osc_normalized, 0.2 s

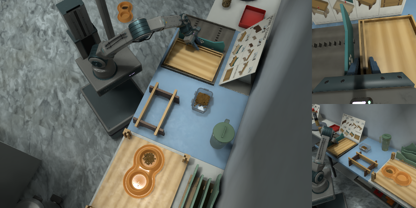R 311 572 47, 51 29 -81, 50 -87 0, 32. Base. Camera 1022 -195 1502, -34 20 -92, 57 82 -4

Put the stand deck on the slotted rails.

[0.015, 0.011, -0.029, 0.000, 0.000, 0.000, 0.41, 0.000, 0.000, 0.000]
